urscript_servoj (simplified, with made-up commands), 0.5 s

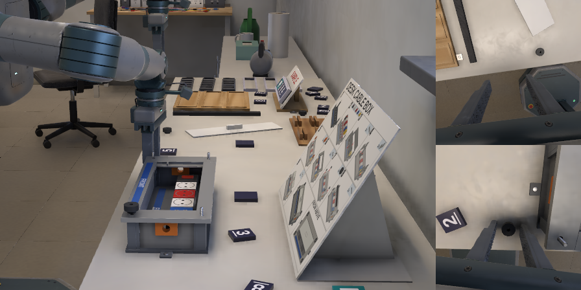R joints 91 42 -105 125 -98 78 91, 478 -180 15, 0 0 -100, -12 -99 0, 46. L joints 121 65 -113 130 -77 87 62, 444 336 179, 0 0 -100, 0 -100 0, 70. Torso joints 600. Base. Camera 669 -1714 533, -2 96 -28, 100 2 0
right: servoj([1.5843, 0.7365, -1.8350, 2.1883, -1.7115, 1.3569, 1.5866])
right: rq_move(164)
left: servoj([2.1176, 1.1425, -1.9684, 2.2716, -1.3412, 1.5114, 1.0773])
left: rq_move(116)
set_torso([0.600])
set_base([0.000, 0.000, 0.0000])

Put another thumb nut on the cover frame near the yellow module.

right: servoj([1.5822, 0.7367, -1.8361, 2.1882, -1.7152, 1.3557, 1.5870])
right: rq_move(238)
set_base([0.000, 0.000, -0.0001])
